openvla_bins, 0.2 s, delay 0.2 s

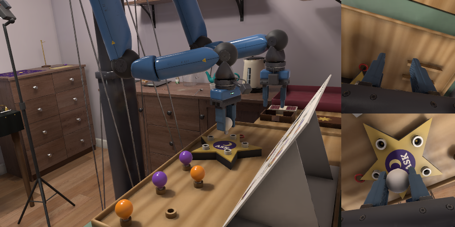R 179 37 920, 7 96 28, -75 23 -62, 39. L 378 -37 1041, 7 96 28, 88 8 -46, 48. Base. Camera 417, -7 -96 -29

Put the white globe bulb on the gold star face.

134 132 139 126 106 121 96 128 128 128 128 128 128 130 128 128 128
